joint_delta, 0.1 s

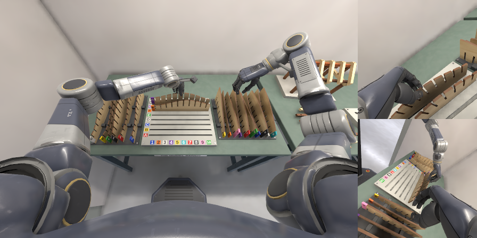R joints 46 76 -58 53 97 -103 -82, 544 -311 235, 0 0 -100, 0 100 0, 16, tips 15 32 124, 24 62 125, 6 63 125, -9 40 66, -22 39 59. L joints 14 80 -95 70 53 -54 63, 622 -15 144, -1 -13 -99, -99 14 -1, 1, tips 15 -39 125, 22 -55 126, 4 -55 126, -13 -52 121, -28 -51 109. Torso joints 672. Base. Head 0 57. Camera 105 -1 664, 54 0 -84, 0 -100 0

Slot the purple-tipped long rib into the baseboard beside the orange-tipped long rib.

R500500500500500500500501t500499499i500500500m500500500r500500501l500500501 L496499500499491491519499t498478491i498515494m500502499r501504498l500500500 B500500500
